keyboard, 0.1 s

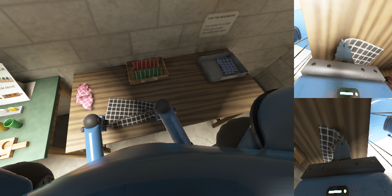R 68 737 276, -4 98 17, 18 17 -97, 3. L -284 783 214, -4 98 17, -22 -18 96, 3. Base. Camera 836, 0 88 48, 100 0 0

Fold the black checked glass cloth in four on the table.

R> a6 w4 x1 L> a6 w5 B -5 -5 0.0
